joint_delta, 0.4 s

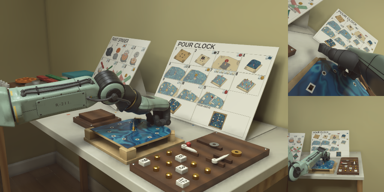R joints -8 12 84 21 -42 -23, 705 162 823, 30 16 -94, 87 36 34, 0, tips 112 75 90, 27 51 75, 8 39 113, -13 45 70. Torso joints 677. Camera 397 -686 1164, 29 93 -24, 95 -30 0

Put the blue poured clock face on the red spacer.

R498511484498504501500t501499500i500499501m500500499r500500500
